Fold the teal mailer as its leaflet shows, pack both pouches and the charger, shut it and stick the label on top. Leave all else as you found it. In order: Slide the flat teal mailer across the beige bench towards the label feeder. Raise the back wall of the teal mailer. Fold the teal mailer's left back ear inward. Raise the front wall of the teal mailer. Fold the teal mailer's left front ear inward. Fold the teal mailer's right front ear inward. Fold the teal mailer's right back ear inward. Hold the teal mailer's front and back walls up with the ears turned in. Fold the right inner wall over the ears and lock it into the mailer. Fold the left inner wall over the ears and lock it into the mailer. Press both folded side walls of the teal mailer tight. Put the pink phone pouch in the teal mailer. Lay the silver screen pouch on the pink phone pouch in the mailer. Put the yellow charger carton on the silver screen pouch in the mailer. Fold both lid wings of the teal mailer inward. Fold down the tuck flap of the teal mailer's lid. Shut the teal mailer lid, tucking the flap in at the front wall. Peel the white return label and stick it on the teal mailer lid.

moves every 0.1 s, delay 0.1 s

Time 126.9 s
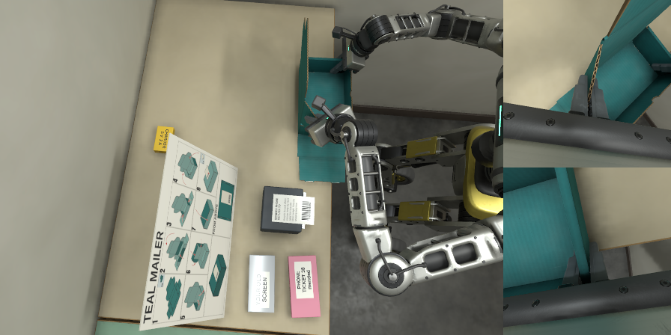C575 R572750400465594502506500600009e653725425 L543715342468579552581495558002e572685243

L500501498500517506500
L500501498500517506500
L500501499500517507500
L500501499499517507500
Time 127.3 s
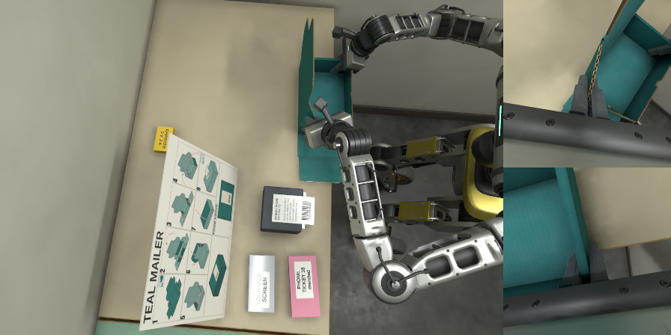C575 R572750400464593502506500600009e653725425 L544716341475576560593501538002e573687239

L499501499499517507500
L499501499498517507500
L499501499498517507500
L499501500497517507500
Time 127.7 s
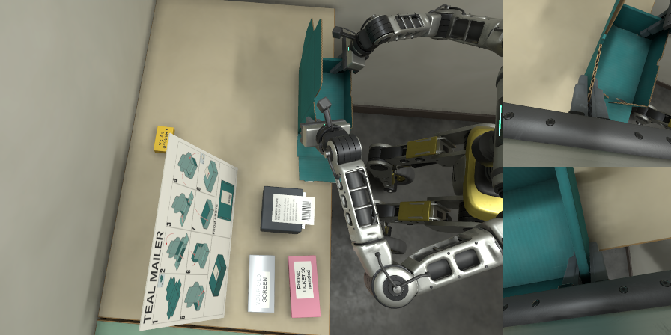C575 R572750400465593502506500600009e653725425 L544716341484575565599510512002e574687238

L499501500497517508500
L499501500497517508500
L499501500496516508500
L499501501495516508500
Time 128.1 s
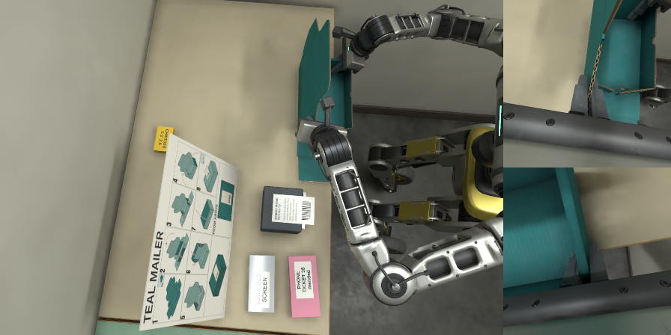C575 R572750400465593502506500600009e653725425 L544716341494576565597520485002e574688239

L499501501495516508500
L499501501495515507500
L498501500496510505500
hold
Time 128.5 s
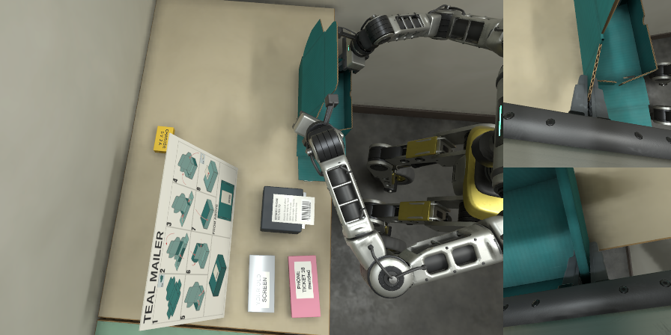C575 R572750400465593502506500600009e653725425 L544716341503579561587527459003e572687244

hold
L497501500498503502500
L497500500497507502500
L496500500496509502500
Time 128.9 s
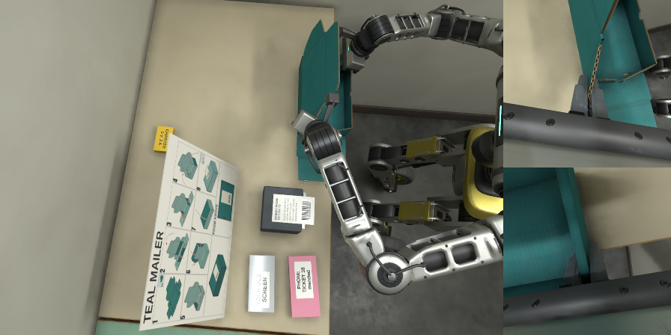C575 R572750400465593502506500600009e653725425 L544716341505580560585528456003e572686245

L496500501496510502500
R501506500500500498500 L496500501496510502500
L496500501496509502500e497492511
L496500501496509502500e497492512
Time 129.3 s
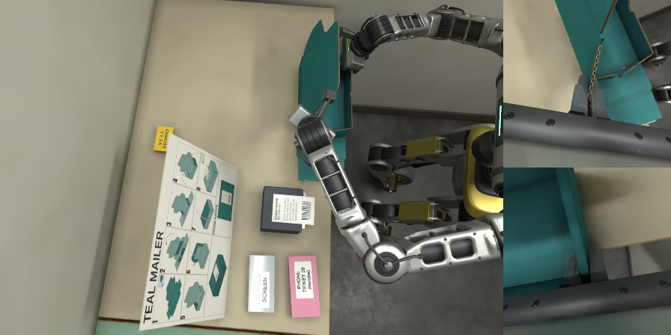C575 R572750400465594502507500600009e653725425 L543715342515583554576525440003e570684252

L496500501496509502500e497492513
L496500501496509502500
L497500500496510502500
L497500500496510502500
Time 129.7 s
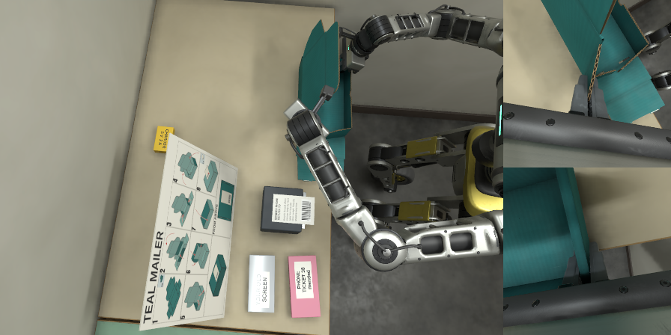C575 R572750400465594502507500600009e653725425 L542715343522585547566523429003e569682258

L497500501496510502500
L497500501497510502500
L497500501497509502500
L497500501497509502500
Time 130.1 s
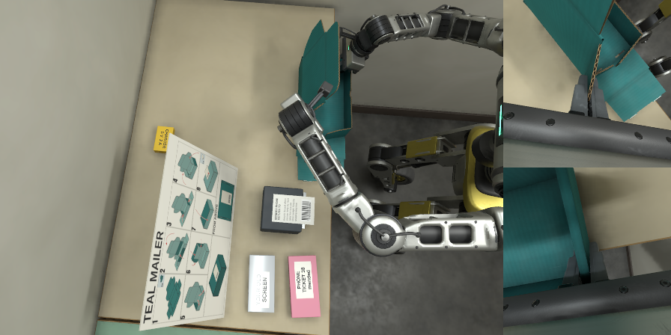C575 R572750400465594502507500600009e653725425 L542715343527587540556520419003e568680263

L497500501496510502500
L497500501496510502500
L497500501497509502500
L497500501498506502500
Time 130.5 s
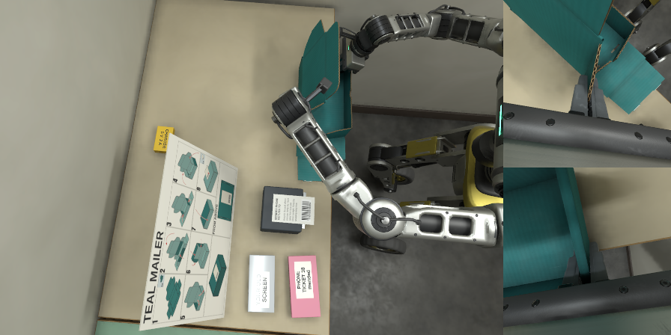C575 R572750400465594502507500600009e653725425 L541715344533589532543516411003e568678271

hold
hold
hold
L496501498501492499500
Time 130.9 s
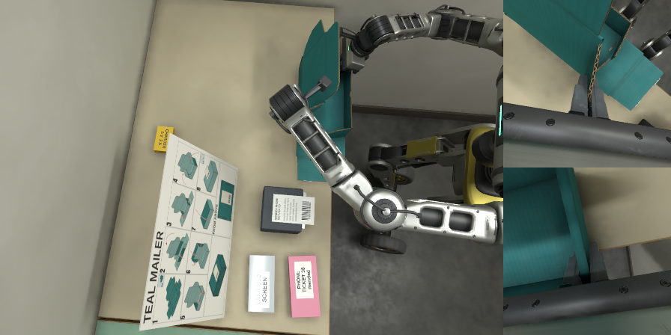C575 R572750400465594502507500600009e653725425 L541715344534589529539515409003e569677274

L495501497503484495500
L494502497503481494500
L494501497503481494500
L495501497503480494500
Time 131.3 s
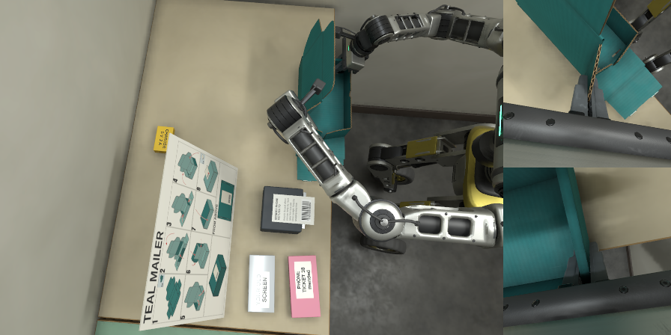C575 R571750400465594502507500600009e652725424 L540715343534585541559515420002e568681267

L496501497502480494500e501505477
L497501497501480494500
L498501498501480494500
L498502498501480494500
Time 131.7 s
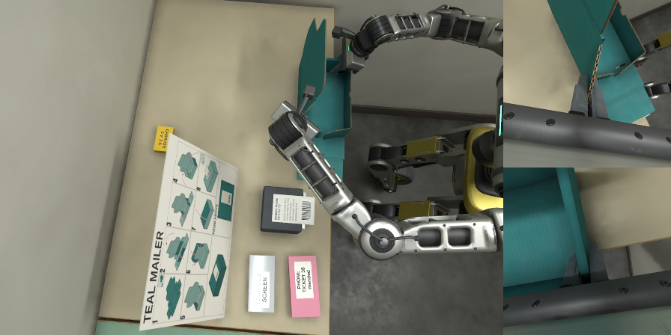C575 R571750400465594502507500600009e652725425 L539715342529580552578511439002e569683260

L498501498500480494500
L499501498500480493500
L499501499499480493500
L499501499499480494500
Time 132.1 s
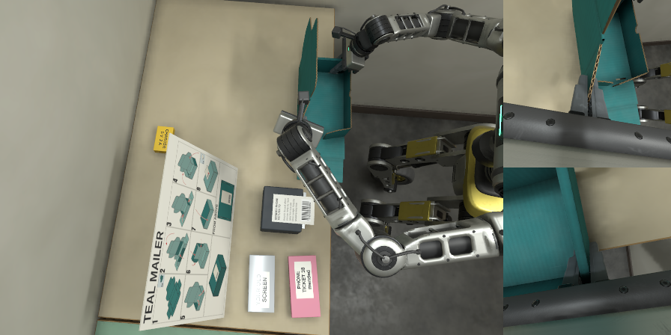C575 R572750400465594502507500600009e652725425 L538716341520577561594503465002e570686252

L499501499499481494540e503496485
L499501500499489496540
L500500501500497498528
hold
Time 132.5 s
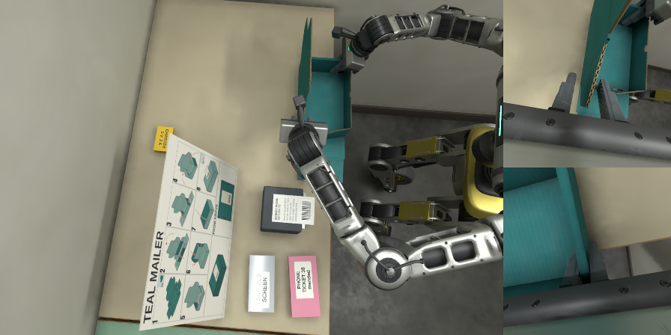C575 R572750400465594502507500600009e652725425 L538716341511576564599495490042e571686246

L500500500500500500500
hold
hold
hold
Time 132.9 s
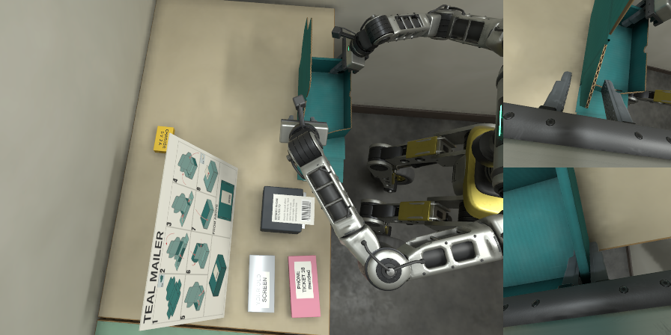C575 R572750400465594502507500600009e652725425 L538716341511576564599495490045e571686246

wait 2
L497483486499500500496
L495469473499500501491
L501481473495501506500
L509502480490503510497
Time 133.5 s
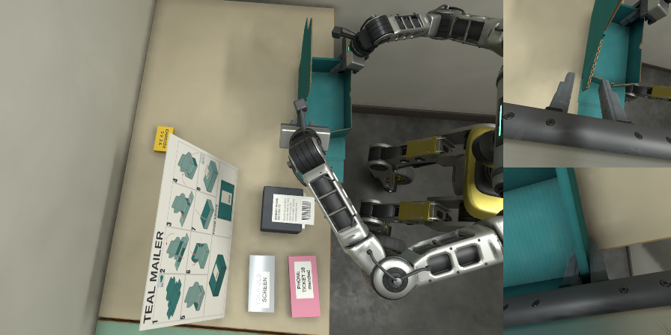C575 R572750400465594502507500600009e652725425 L538707332508579561599499489036e572681240

L514515486487504512500
L514520490487504513496
L514523491487504513500
L514522491487503513496
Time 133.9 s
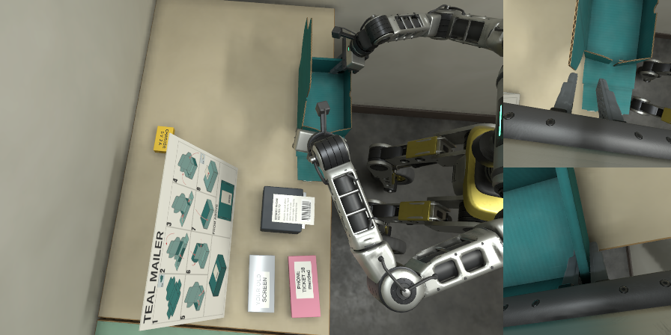C575 R572750400465594502506500600009e652725425 L543714327496588547598513483029e574680237

L515521492487503513500
L515521492488504512496
L514521492488504512500
L514521491487503513497e498498504
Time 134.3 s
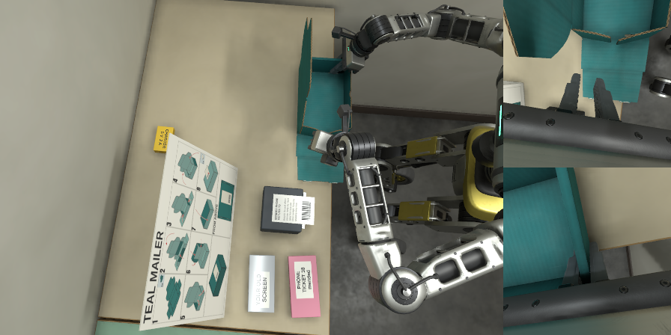C575 R572750400465594502506500600009e652725425 L550723323480593531592528474021e574679236

L515520492487504513500e497498508
Re501502500 L515519493487505512497e496499511
L514518494487506511500
L513515495487507511500
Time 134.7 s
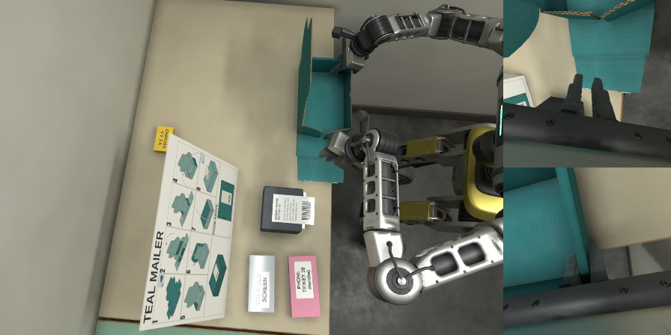C575 R572750400465594502507500600009e653725425 L557732319463592514583540461015e573679239

L513511496487508510500
L513510497487510509496
L512509499487511508500
L512508500488511507500
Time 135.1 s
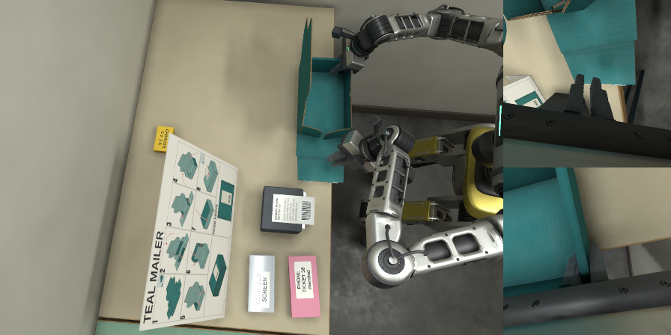C575 R572750400465594502506500600009e652725425 L562737318450587503570542443011e570679246

L512507500488511506500
L512507500487511507500
L512507500487512507500
L512506500488512507497
